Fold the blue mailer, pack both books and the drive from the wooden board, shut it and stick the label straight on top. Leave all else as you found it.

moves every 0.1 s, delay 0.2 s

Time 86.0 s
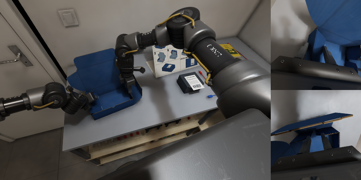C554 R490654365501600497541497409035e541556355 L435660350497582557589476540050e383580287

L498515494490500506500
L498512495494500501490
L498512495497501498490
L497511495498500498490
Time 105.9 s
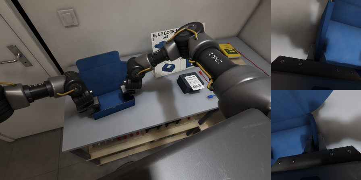C554 R488665371481589542591500540013e551567354 L437669338491597521592500539009e396578294

R501502499499500500500
hold
R500506499
R500509499499500500495
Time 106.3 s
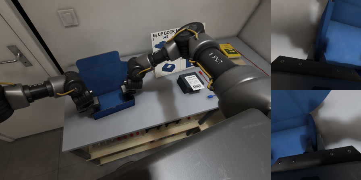C554 R489665371481589542592500540009e551567354 L437669338491597521592500539009e396578294

R500513499
R500517498
R499501502500500500500 L499501502500500500500
hold
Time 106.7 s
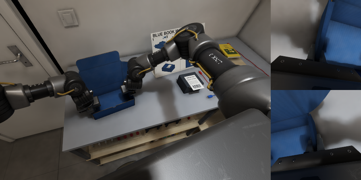C554 R488666372481589542592500540008e551568355 L437669338491597521592500540009e396578295

R499501502
hold
L501500499
hold
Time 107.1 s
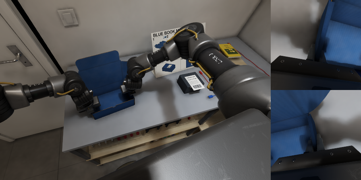C554 R488665371482589543592500540008e551568354 L437669338491597521592500540009e396578294

R501509499
R502520497499500500500 L501500500499500500500
R503525496498500500500
R503526496498500500512
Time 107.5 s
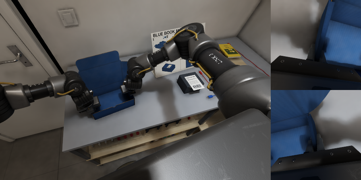C554 R488666372482589543592500540008e551568355 L437669338491597521592500540009e396578295

R503525496498500499500
hold
hold
R502515502504500502530
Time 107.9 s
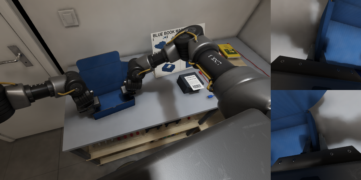C554 R488668371482590540592501540020e552570355 L438669338491597521592500540009e396578296

R501505502
R501491503
R500486502 L500500501
R500487502
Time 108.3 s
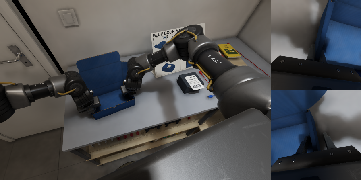C554 R489668370483592537592501540049e551569355 L438669338491597521592500540009e396578295

hold
hold
hold
hold
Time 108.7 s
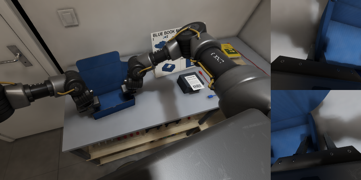C554 R489664370481589541592501540050e553567355 L438669338491597520592500540009e396578295

hold
hold
R500499501
hold
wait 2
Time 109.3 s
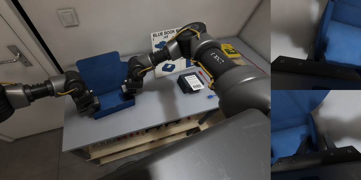C554 R489664370481589541592501540050e553567355 L438669338491597520592500540009e396578295

R500500500500500500460 L500500500500500500521
R500500500500500500460
R500500500500500500460
R500500499500500500460
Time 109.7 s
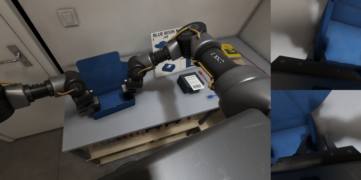C554 R489664370481589541592501540048e553567354 L438669338491597520592500540018e396578294

hold
hold
hold
hold
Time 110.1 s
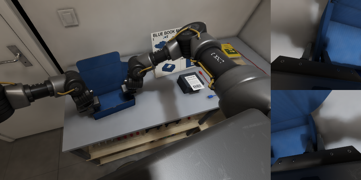C554 R489664370481589541592501540010e553567354 L438669338491598520592500540030e396578294

L500495500
L500476501498500499500e499478505
L500456503497500498500e498452509
L501443502497500498500e498437509
R502500500 L501443495497500499500e498439505
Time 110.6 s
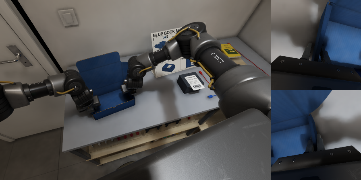C554 R489664370481589541592500540009e553567354 L438666338491598520592500540030e396575295

R511500501 L500451480496499499500e493444498
R522501501500501500500 L496464464496498499500e487456492
R537501503 L492477449495498498500e479470486
R548501504e547494499 L490485441495497497500e474476481
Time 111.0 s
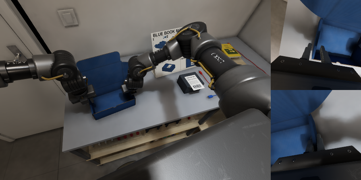C554 R490664370481589541592500540009e554567354 L438645336493598516592500540030e395553297

R555501506e555493497 L488489438494496497500e475478481
R556501506 L488489436494496497500e476481480
R556501506 L488489436493496498500
R555501506 L489490442494497498500
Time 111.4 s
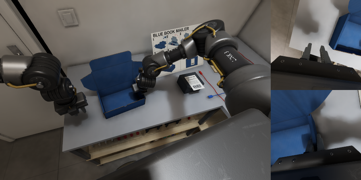C554 R507664372482589541592500540009e570565354 L434637315496599511590499544030e386541291

R555501506e561502480 L493494463496498498500
R555501506e560505475 L497498485
R556501506e557501473
R554502506
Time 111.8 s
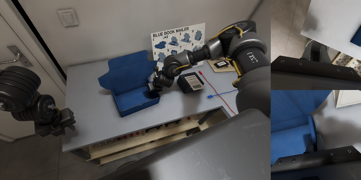C554 R529664374482589541592500540009e593564349 L430634294498600504588499547030e378538284

R542502505
R529502503500500500521
R514502501
hold
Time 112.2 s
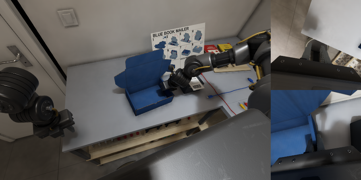C554 R548664376482589541592501539009e612564339 L430634293499600503588500547030e377538284

R500500501
R500494500499500499500
R500476498496500498500
R499458495493500497540
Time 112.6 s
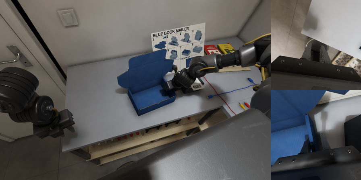C554 R552665376481589541592501540030e615564336 L430634293499600503588500547030e377538283

R495452489491501496540
R486458481490501496540e484470511
R471470469490501496540e468476521
R460481458491502496536e453479527
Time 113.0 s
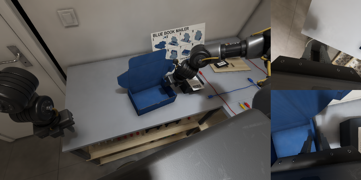C554 R552654375484592536592501540030e615556337 L430634293499600503588500547030e377538284

R454487452491502496500
R453488451491502496500
R452487451491502496500
R452488451492503496500
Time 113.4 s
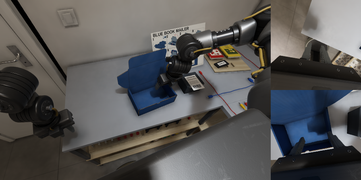C554 R538643360489597523593501537080e600547346 L430633293499600503588500547030e377537283

R453488451492503497500e429484514
R453488452491502497500e428484507
R453487451491502497500
R457488455492502497500
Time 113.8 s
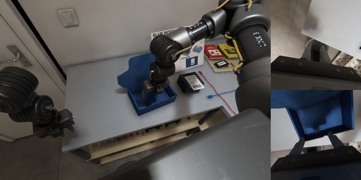C554 R520638341494599513594501534080e573542354 L430634293499600503588500547030e377538284

R473492471495501498500
hold
hold
hold
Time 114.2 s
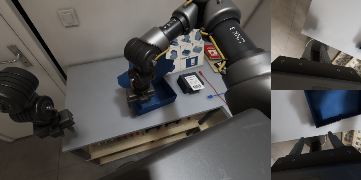C554 R504634325498600504595500531080e550538354 L430634293499600503588499547030e378538284

hold
hold
hold
R498500499 L499499499
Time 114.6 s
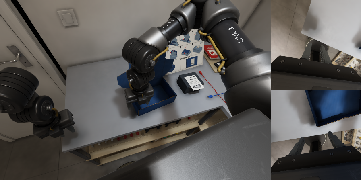C554 R504634325498600503595501532080e549538353 L430634293499600503588500547030e377538283

hold
hold
hold
hold
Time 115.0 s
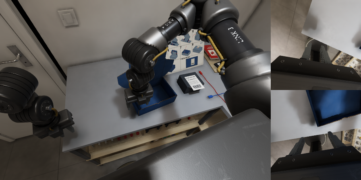C554 R503634325498600503595501532080e549538354 L430634293499600503588500547030e377538283

B500500498
B500500493
B500500486
B500500478
B500500471
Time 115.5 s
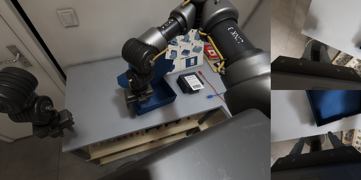C554 R503634325498600503595501532080e549538354 L430634293499600503588499547030e377538283

R502500500 B500500464
L501500501 B500500457
B500500451
B500500446
